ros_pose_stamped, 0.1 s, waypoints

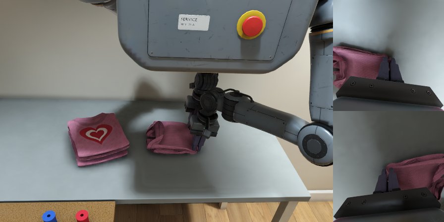R 211 -80 800, 1 14 -99, -1 99 14, 8. L 339 -81 801, 0 14 -99, 1 -99 -14, 8. Base. Camera -527 117 1476, 81 -9 -57, -6 -100 6
right_pose: {position: {x: 0.2110, y: -0.0800, z: 0.7996}, orientation: {x: -0.003, y: 0.997, z: 0.071, w: 0.005}}
right_gripper: {position: 0.0077}
left_pose: {position: {x: 0.3389, y: -0.0808, z: 0.8008}, orientation: {x: -0.998, y: -0.003, z: 0.000, w: 0.068}}
left_gripper: {position: 0.0080}
base: {forward: 0.0000, left: 0.0000, turn_left: 0.000}

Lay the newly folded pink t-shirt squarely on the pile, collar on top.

right_pose: {position: {x: 0.2093, y: -0.0792, z: 0.7963}, orientation: {x: -0.001, y: 0.998, z: 0.070, w: -0.001}}
right_gripper: {position: 0.0057}
left_pose: {position: {x: 0.3383, y: -0.0792, z: 0.7983}, orientation: {x: -0.998, y: -0.003, z: 0.000, w: 0.069}}
left_gripper: {position: 0.0055}
base: {forward: 0.0000, left: 0.0001, turn_left: 0.000}
